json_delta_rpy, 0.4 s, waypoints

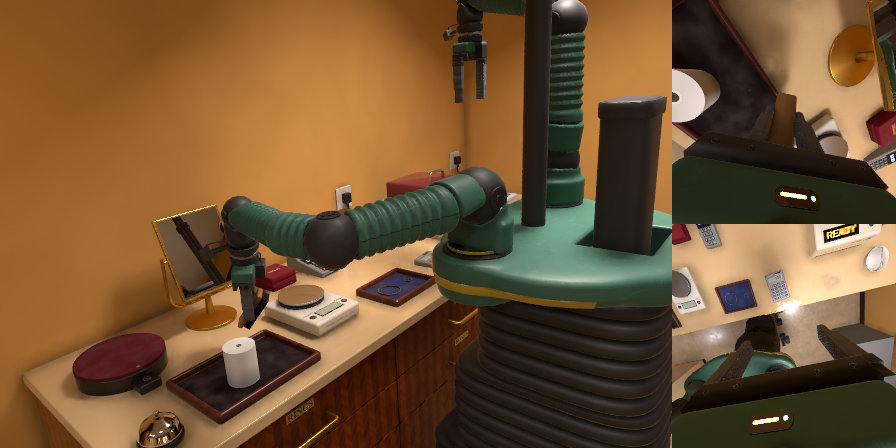R 333 -282 1404, 0 0 -100, 0 -100 0, 110. L 532 420 982, 23 -12 -97, 67 -70 25, 35. Base. Camera -391 1051 1492, 67 -69 -28, -73 -68 -9

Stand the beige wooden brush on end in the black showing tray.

{"right": {"position": {"x": -0.1, "y": 0.0, "z": 0.0}}, "left": {"position": {"x": -32.8, "y": -4.1, "z": 3.4}, "rotation": {"roll": -10.2, "pitch": 13.8, "yaw": 17.1}, "grip": 0.01}, "base": {"forward": 0.0, "left": 0.1, "turn_left": 0.0}}
